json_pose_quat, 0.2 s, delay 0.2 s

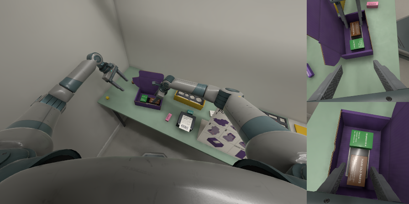R 635 19 68, 11 36 -93, 98 -20 3, 66. L 662 260 201, 3 -48 -88, -97 18 -13, 84. Base. Head 3 57. Camera 126 6 808, 54 3 -84, 5 -100 0
{"right": {"position": [0.635, 0.019, 0.068], "rotation": [0.107, -0.758, -0.624, -0.158], "gripper": 0.066}, "left": {"position": [0.662, 0.260, 0.201], "rotation": [0.144, 0.607, -0.755, 0.203], "gripper": 0.084}, "base": [0.000, 0.000, 0.000], "head": [0.049, 0.999]}

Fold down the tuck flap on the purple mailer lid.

{"right": {"position": [0.633, 0.038, 0.160], "rotation": [0.121, -0.756, -0.621, -0.169]}, "left": {"position": [0.740, 0.228, 0.228], "rotation": [0.211, 0.606, -0.742, 0.194]}}
